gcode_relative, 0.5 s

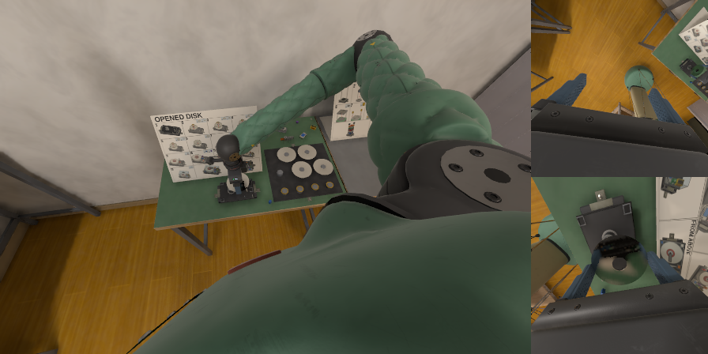R 529 -151 82, 0 0 -100, 93 -38 0, 94. L 548 500 642, 0 0 -100, 0 -100 0, 110. Base. Head -32 58. Camera 121 -33 770, 45 -28 -85, -52 -85 1

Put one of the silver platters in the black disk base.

T1 G91 G1 X2.8 Y31.3 Z-12.2 A0.0 B0.0 C0.0 S83.7
T2 G91 G1 X-0.1 Y-0.4 Z0.2
